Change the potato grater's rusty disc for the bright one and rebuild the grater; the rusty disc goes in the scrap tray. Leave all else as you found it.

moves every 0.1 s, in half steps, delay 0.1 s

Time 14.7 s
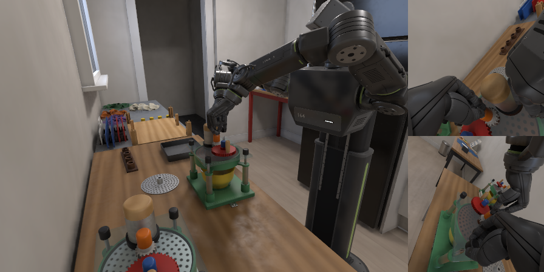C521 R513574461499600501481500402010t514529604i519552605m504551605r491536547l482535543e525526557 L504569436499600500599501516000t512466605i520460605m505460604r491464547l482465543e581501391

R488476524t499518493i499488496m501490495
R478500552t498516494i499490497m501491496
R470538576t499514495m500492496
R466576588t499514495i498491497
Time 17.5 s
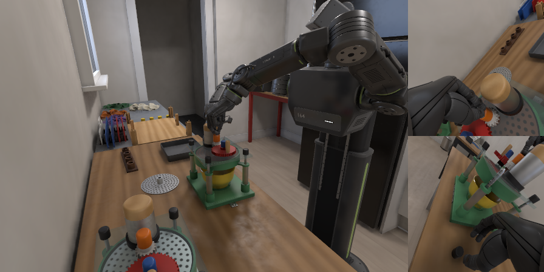C521 R502608482499600500481500402030t512518604i520561605m505561605r491533555l482533550e534543569 L505569436499600500599501516000t512466605i520460605m505460604r491464547l482465543e581501391

R429402450
R425408439
R429412429e443454429
R438412418e447452426
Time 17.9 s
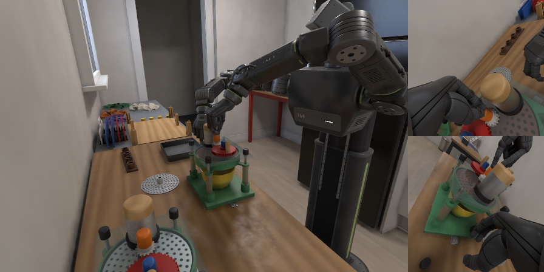C521 R492591475500600501482501402031t512518604i520561605m505561605r491533555l482533550e528538563 L504569436499600500599501516000t512466605i520460605m505460604r491464547l482465543e581501391

R452414410
R464416402
R475418397
R485442406
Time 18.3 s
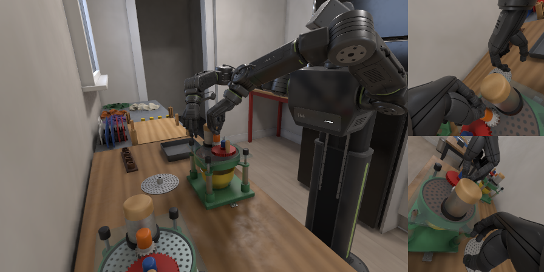C521 R484577462500600501482501402031t512518604i520561605m505561605r491533555l482533550e519531550 L504569436499600500599501516000t512466605i520460605m505460604r491464547l482465543e581501391

R489484428
R493512456
R496520478
hold
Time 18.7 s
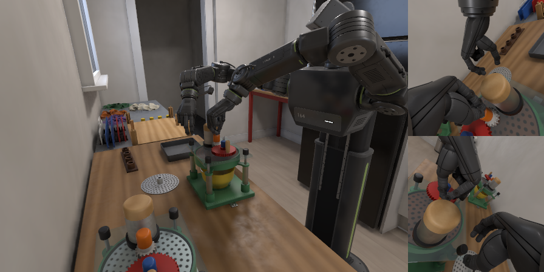C521 R482571449500600501482501402031t512518604i520561605m505561605r491533555l482533550e514527539 L504569436499600500599501516000t512466605i520460605m505460604r491464547l482465543e581501391

hold
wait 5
R499502498
hold
hold
